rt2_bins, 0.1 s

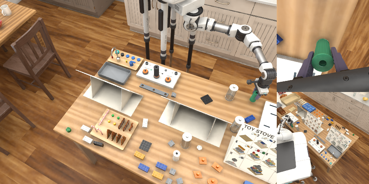R 877 56 913, 0 0 -100, -86 51 0, 39. Base. Camera 1220 -980 2249, -51 25 -82, 53 84 -8

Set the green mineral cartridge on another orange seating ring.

0 124 125 145 128 128 118 255 128 128 128
